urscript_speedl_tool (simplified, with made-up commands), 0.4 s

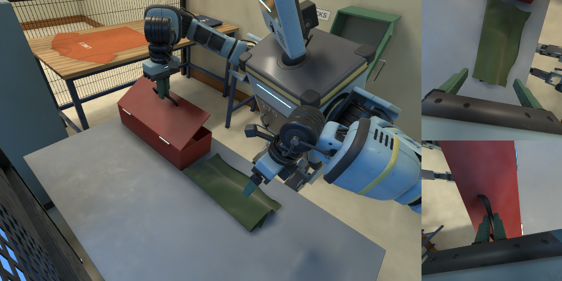R -133 418 709, 1 100 1, -68 1 -73, 10. L 160 468 390, -17 97 18, 70 -1 71, 100. Base. Camera 610, 4 66 75, 100 -7 0

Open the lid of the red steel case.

right: speedl(in_tool([-0.001, 0.160, -0.068, 0.00, 0.00, 0.00]), a=5)
right: rq_move(238)
left: speedl(in_tool([0.000, 0.000, 0.000, 0.00, 0.00, 0.00]), a=5)
left: rq_move(24)
set_base([0.000, 0.000, 0.000])
